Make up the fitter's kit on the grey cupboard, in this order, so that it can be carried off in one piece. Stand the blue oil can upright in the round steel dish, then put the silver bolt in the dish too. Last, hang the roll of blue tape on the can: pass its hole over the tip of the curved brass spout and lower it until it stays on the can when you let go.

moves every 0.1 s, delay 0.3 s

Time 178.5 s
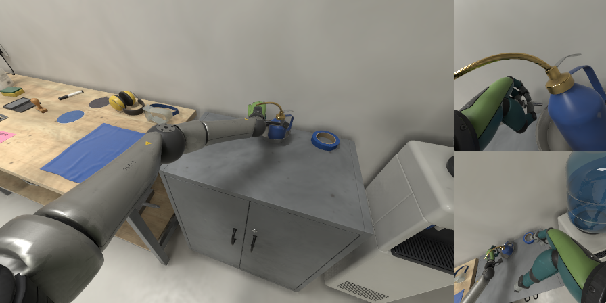C544 R610532330430554547568530567096t515488623i521606624m504606625r487607622l472604602e638566238 L539620431520580557495559419000t518461606i519441608m507455564r490458557l478459552e466573331

L506512498492502499500t501494497m500500499r500499499
L503510499493502500500t501495498l500500499
L502510499493501501500t501497498i501503498
L502507499495501501500m500500501l501500500
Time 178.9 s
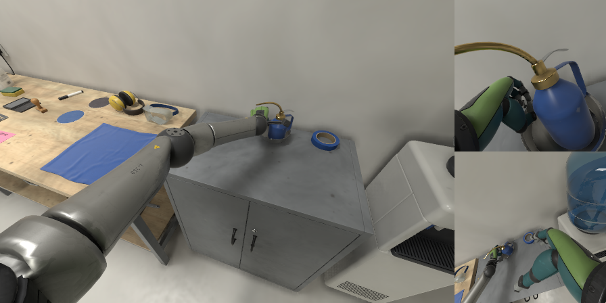C544 R610532330430554547568530567096t515488623i521606624m504606625r487607622l472604602e638566238 L544628430525587543493546412000t518461606i518441608m507455564r490458558l478459552e471574330

Lr500500501l501500501
Li500503499
hold
hold
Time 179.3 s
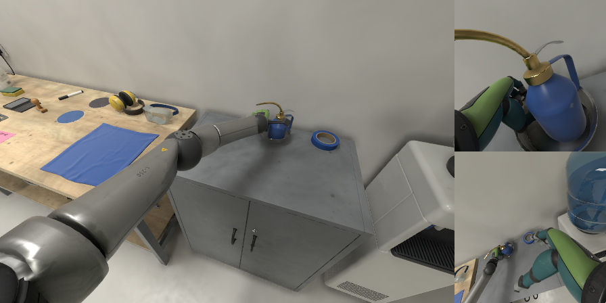C544 R610532330430554547568530567096t515488623i521606624m504606625r487607622l472604602e638566238 L545631429526590535491539408000t518461606i519441607m507455564r490457557l478459552e475575329

L500501501t500498499i500501499
Lt500501500i500500499
L500500500i500499500
Lt500502500i500498500
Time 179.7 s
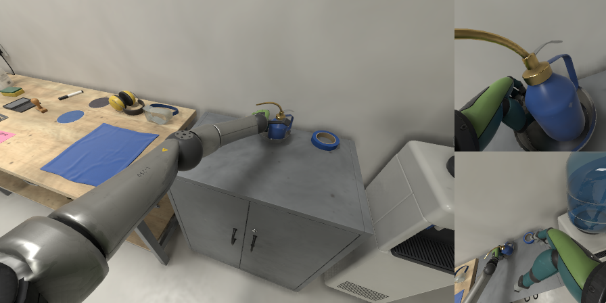C544 R610532330430554547568530567096t515488623i521606624m504606625r487607622l472604602e638566238 L545631429526590535491539408000t518461606i518441608m507455565r490457558l478459552e475575329

Lt500506500i500495500m500501502r500501501l500501501
Lt500508501m500501505r500502503l500501504
Lt499507501i499498500m500501507r500501503
Lt499504500m500500506l500500503
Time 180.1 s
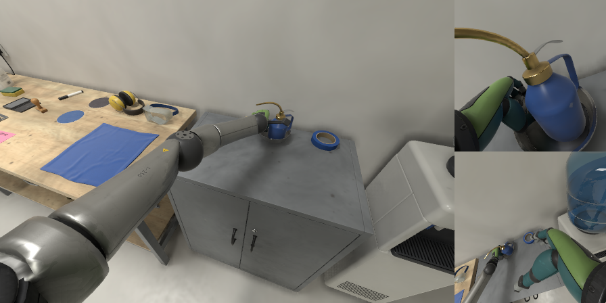C544 R610532330430554547568530567096t515488623i521606624m504606625r487607622l472604602e638566238 L545631429526590535491539408000t518462606i518439607m507455565r490457558l478459552e475575329

L498496500502499499500i500500501m500500504r500500502
L495489501507498499500t499502500r500500502l500500502e486493506
L490482503510497499500r500500502
L484478504512497498500m500500501r500500502
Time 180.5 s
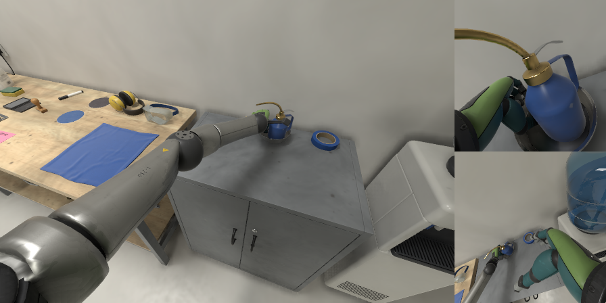C544 R610532330430554547568530567096t515488623i521606624m504606625r487607622l472604602e638566238 L545631429526590536491539408008t518469606i518436607m507456572r490459561l478460556e474575329

L475479505510498496500t500499500r500500502l501500501
L465483504505499495500
L458487504500500495500r500501502
L453490503497501495500l500501501e449489504
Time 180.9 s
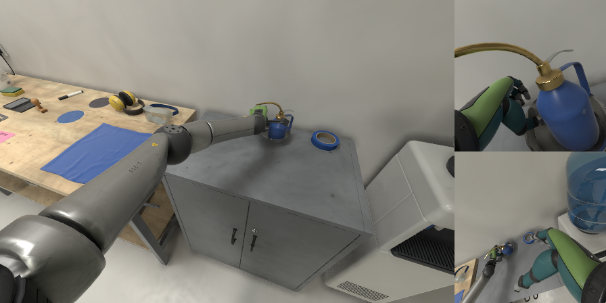C544 R610532330430554547568530567096t515488623i521606624m504606625r487607622l472604602e638566238 L539623431526583550496553415010t517471606i518436608m507457574r490459564l478460558e462572332

L451492502495502495500
L451492502493502495500
L456493502494501496500
L465494502496501497500e471489496
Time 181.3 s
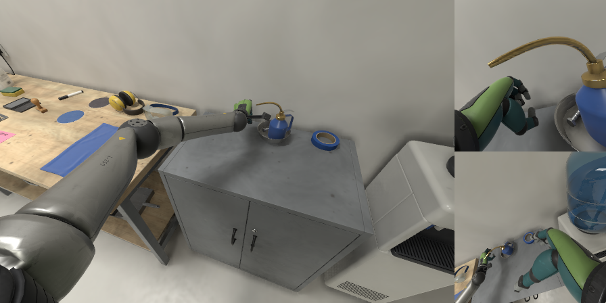C544 R610532330430554547568530567096t515488623i521606624m504606625r487607622l472604602e638566238 L521617432532581550500553415009t517470606i518436608m507457574r490460566l479460559e440568334

L478497501497501498500
L490499501
L497499500
hold
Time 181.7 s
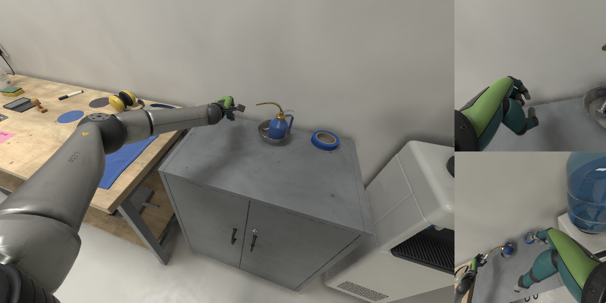C544 R610532330430554547568530567096t515488623i521606624m504606625r487607622l472604602e638566238 L504614432537582544501546411008t517470606i518436608m507457574r490460566l478461560e427564332

hold
hold
hold
Ri501500500r500492501l500499501
